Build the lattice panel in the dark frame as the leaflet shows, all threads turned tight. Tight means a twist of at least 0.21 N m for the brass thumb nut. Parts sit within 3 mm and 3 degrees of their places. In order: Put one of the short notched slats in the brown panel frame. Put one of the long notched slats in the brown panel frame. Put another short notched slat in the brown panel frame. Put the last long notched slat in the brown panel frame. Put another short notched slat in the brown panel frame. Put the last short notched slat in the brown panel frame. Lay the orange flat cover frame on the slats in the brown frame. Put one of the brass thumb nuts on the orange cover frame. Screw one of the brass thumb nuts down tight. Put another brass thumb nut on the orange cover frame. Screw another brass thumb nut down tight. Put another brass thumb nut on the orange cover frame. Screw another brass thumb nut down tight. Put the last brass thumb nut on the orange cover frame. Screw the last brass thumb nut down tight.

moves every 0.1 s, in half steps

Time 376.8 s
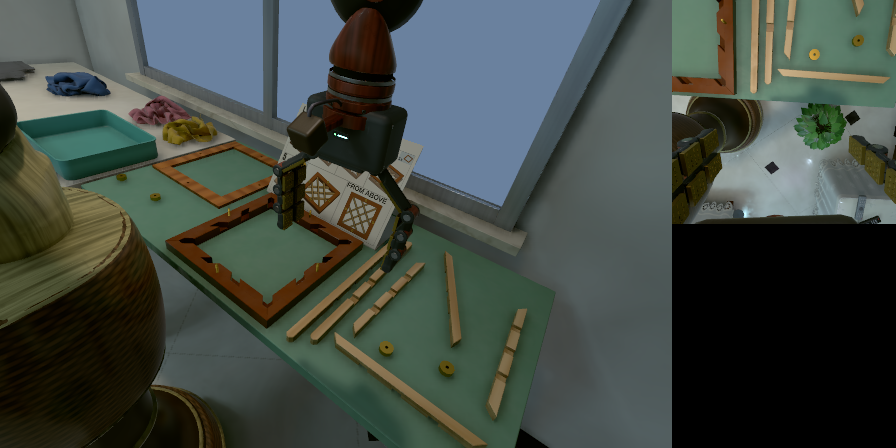C536 R511571331499600500585501447132e425444344

R496496499
B499496500
B497487500
B495476500
R503500495 B494471500
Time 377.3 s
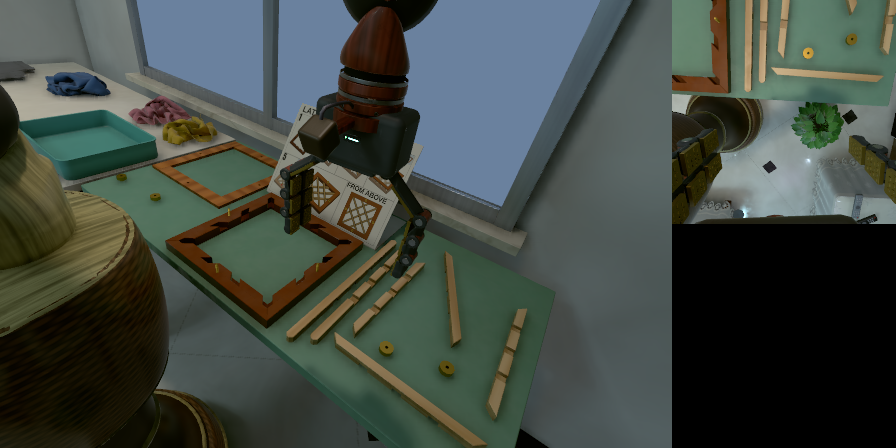C536 R515570327500600500585500447132e428444340

B495475500
B497487500
hold
hold
hold
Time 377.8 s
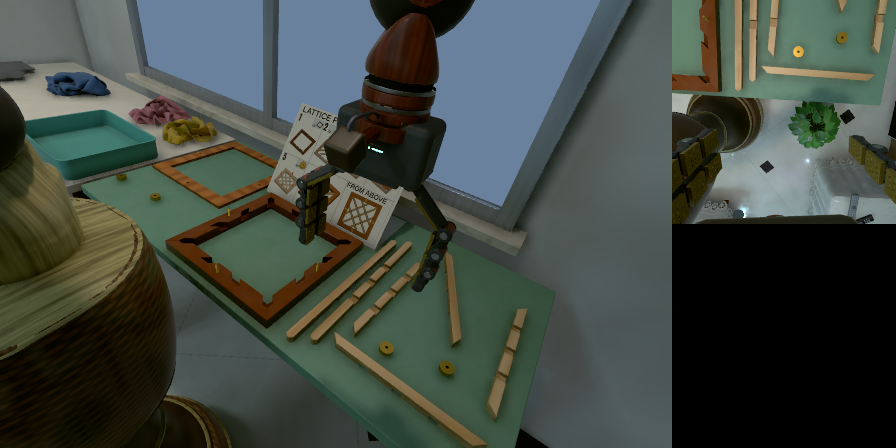C536 R518570324500600500585500447132e432443336

hold
hold
hold
hold
hold
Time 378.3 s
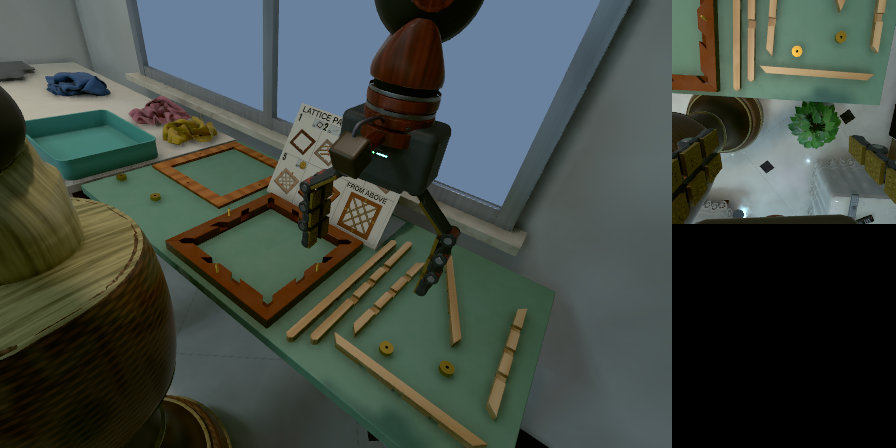C536 R520571323499600500585501447132e433444336

hold
hold
R504504507500500500460
R510514519500502500460
R519530538500502500460
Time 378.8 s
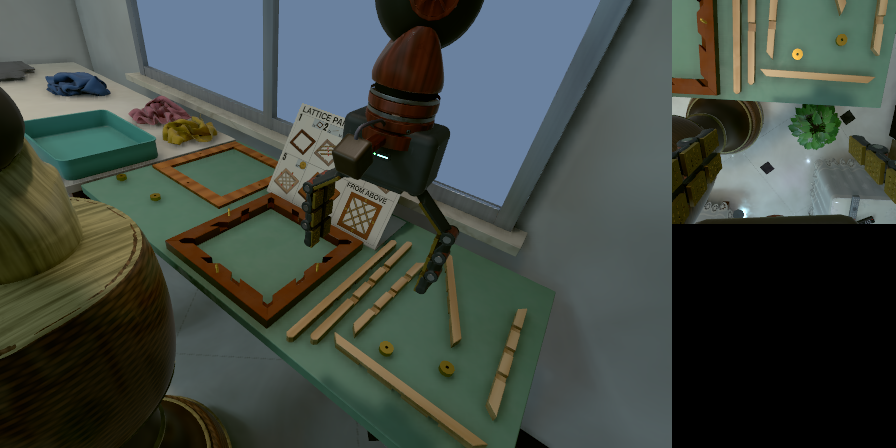C536 R521573326499600500584501446132e435444336

R530544553500504500500
R538556569500504498500
R545564577500504498460
R546566581502504499460
R548568582502506499460
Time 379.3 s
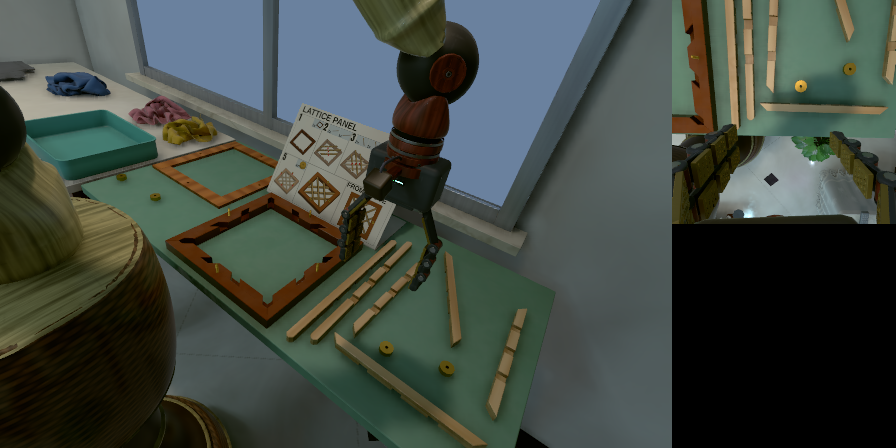C536 R532589344498600500582501443096e450452341

R548566582503506497460
R547568584501506496460
R547566584501506496460
R547568584502506499460
R550568582502504499461
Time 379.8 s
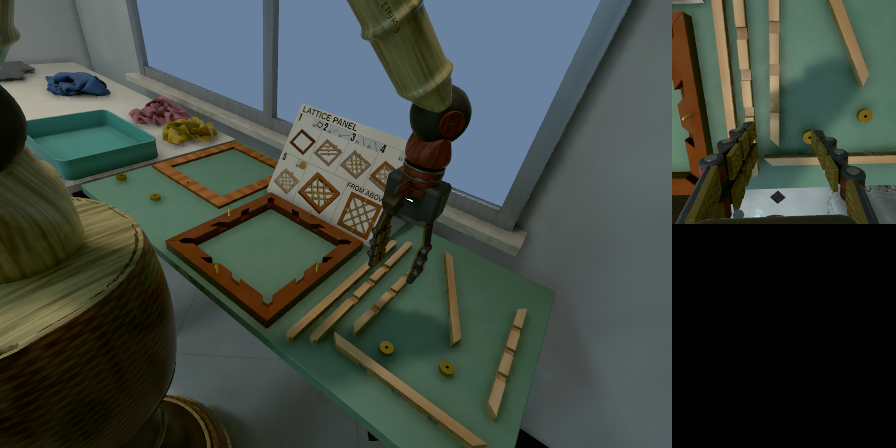C536 R545607366499600500579501438057e467464351

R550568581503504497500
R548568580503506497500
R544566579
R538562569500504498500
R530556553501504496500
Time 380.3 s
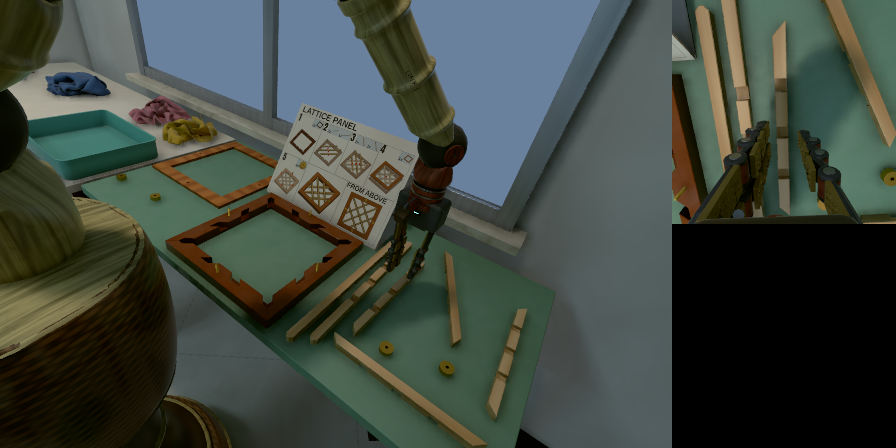C536 R556625385499600499576500436032e482481363

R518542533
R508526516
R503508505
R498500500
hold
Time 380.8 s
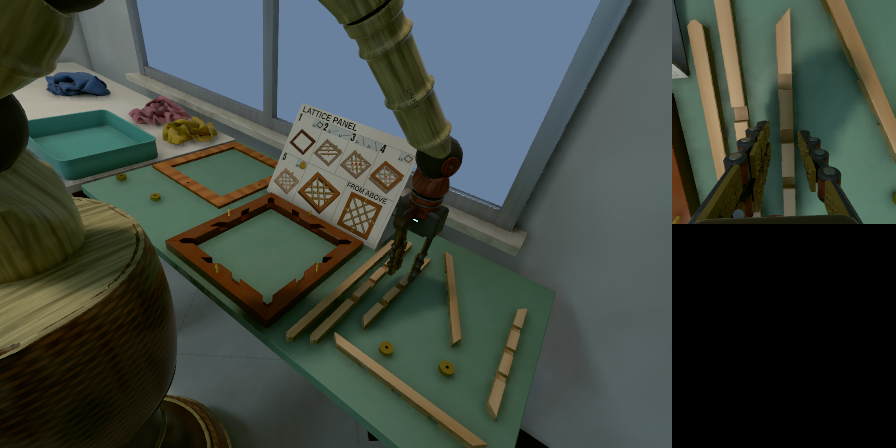C536 R558630388501600500576500435032e485487366

R498498500
hold
R500496500
R503496505
R510496511
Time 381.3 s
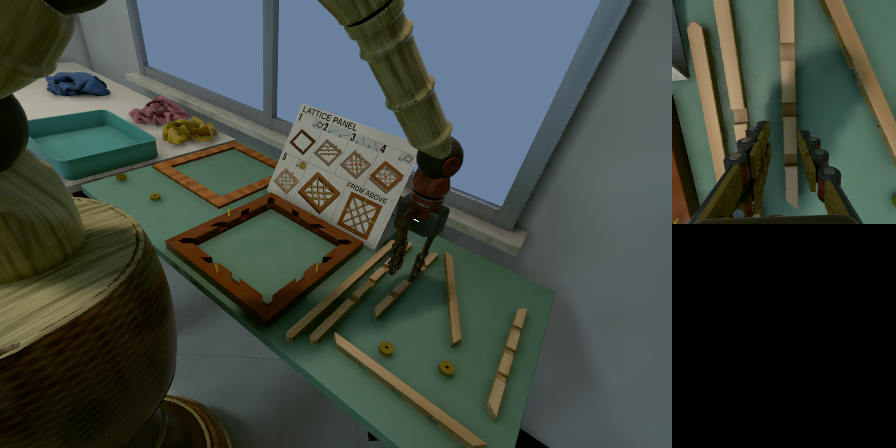C536 R559631389501600500576500435032e486488366

R521496522500502502500
R534494529
R539496534
R533498531
R525494523
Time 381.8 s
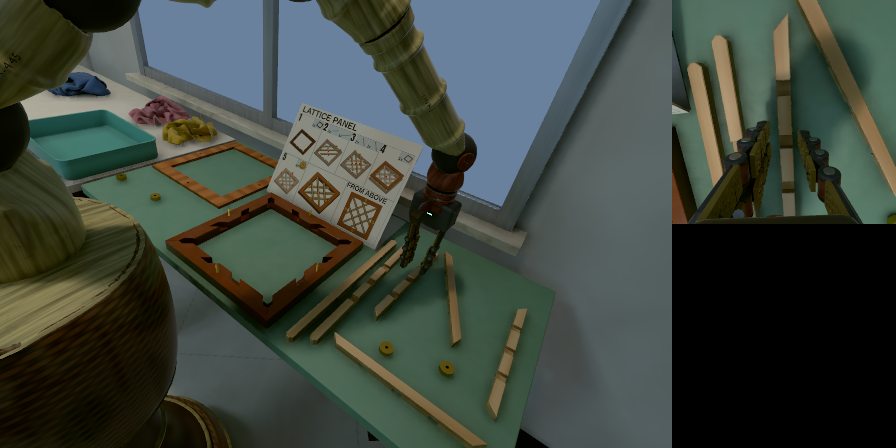C536 R568631396499600500575500434032e490494370

R513494514
R506494508
hold
R498496500
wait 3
R496494499
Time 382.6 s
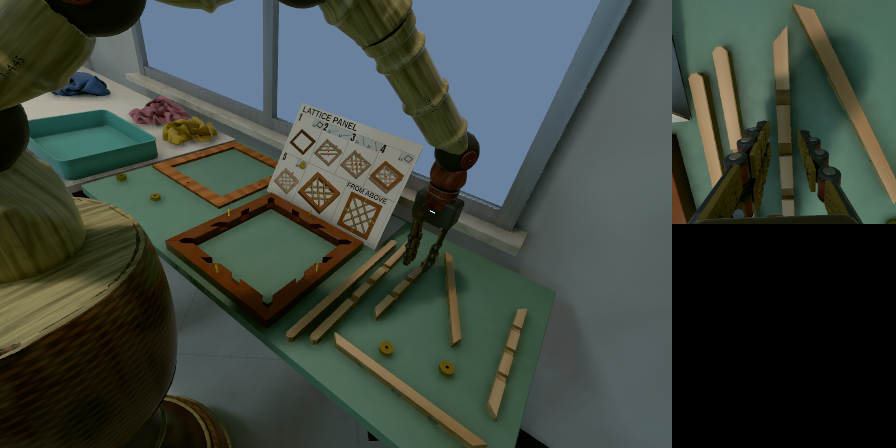C536 R569631398500600500575500434032e490496371

R496492499
hold
hold
hold
R503500505
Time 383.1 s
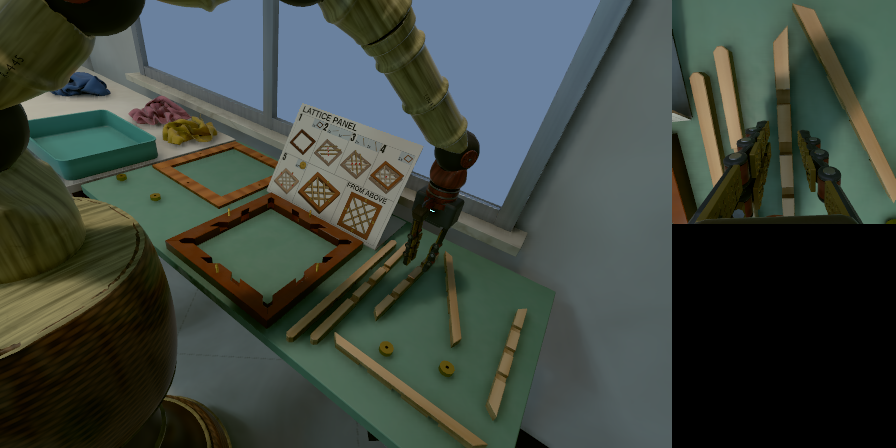C536 R569630398500600500575500434032e490495371

R508504508
R506510508
R501514502
R496522499
R496528499
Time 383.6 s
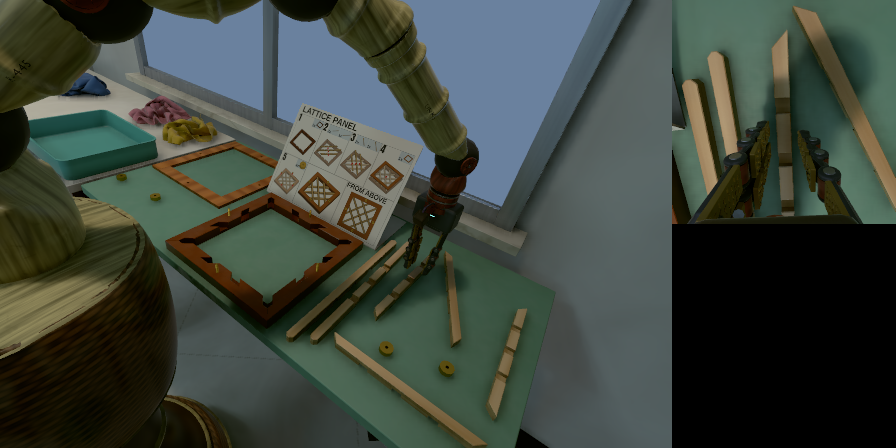C536 R571635399500600500575500434032e492499372

R498530500
R498526500500500498477
R498516500
R496504499
hold
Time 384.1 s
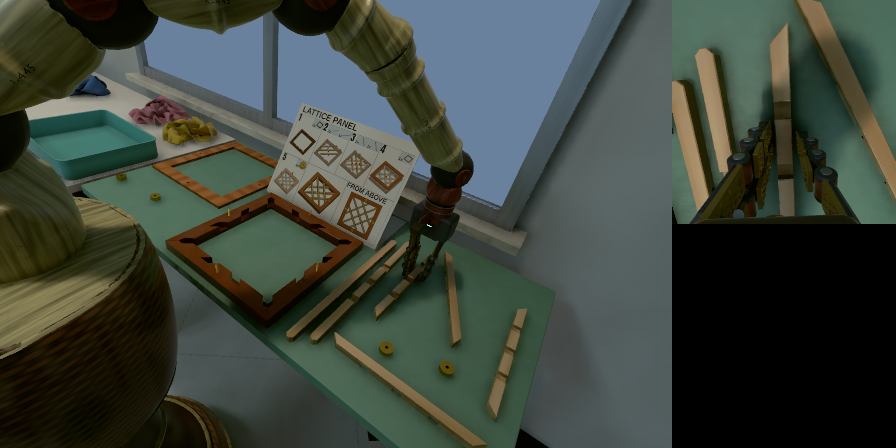C536 R571640399500600500575500434024e493503373

hold
R498496500
hold
hold
hold
R498484500
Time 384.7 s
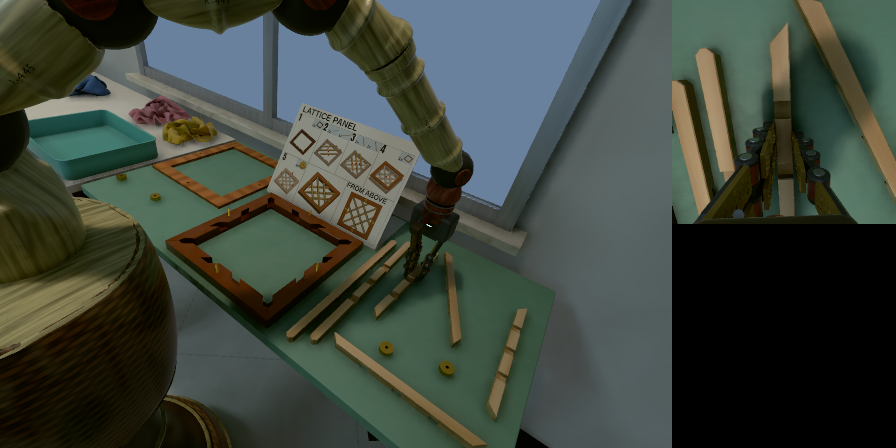C536 R571640399500600500575500434018e493503373

R496470499
R492448500500502500500
R483434502500506502500
R465432508500512502500
R441444512500520500500
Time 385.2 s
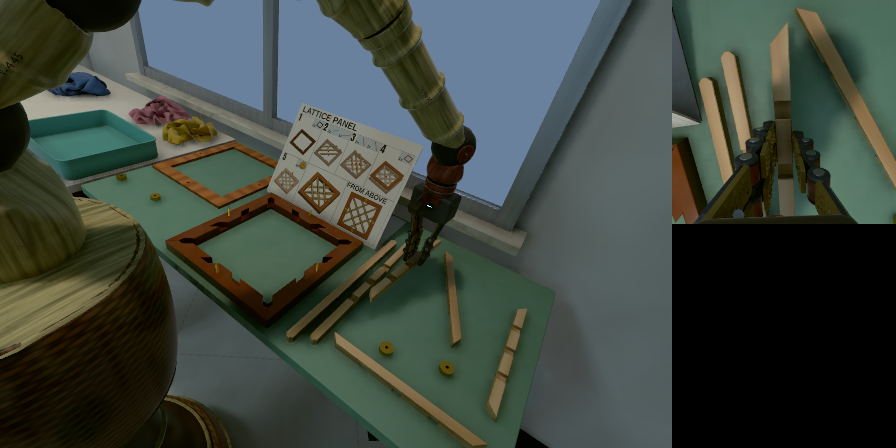C536 R566627400500600500571500430018e489494372

R417466518500528500500
R399482524500534502500
R390496526500536502500
R390498526500538502500
R390496526501538502500
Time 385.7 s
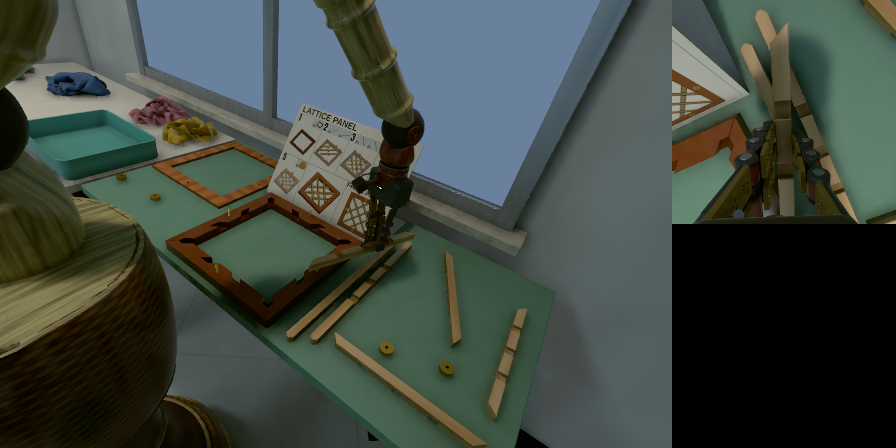C536 R541625406501600500547499411018e475480375

R390496528501538502500
R389496532501534502500
R391496539500528502500
R398496547500520502500
R398498553500516502500
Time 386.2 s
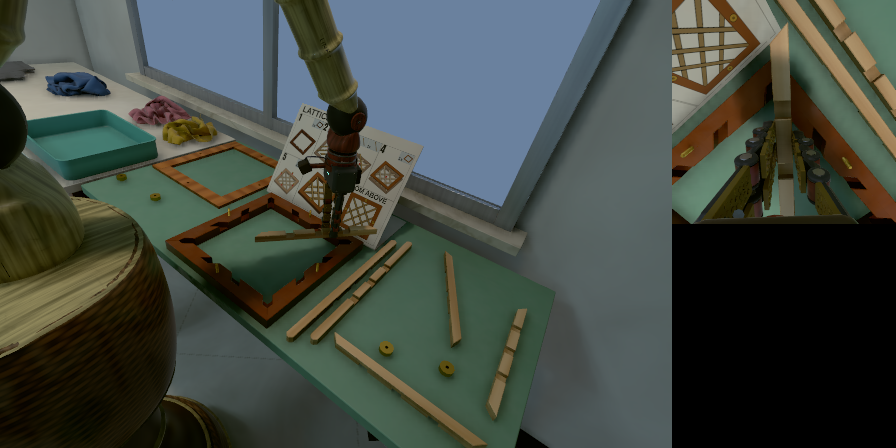C536 R514625416500600500523499403018e462472380

R399496557502512500500
R401496558502510500500
R403500556501508502500
R410506554501508502500
R427514544501508502500
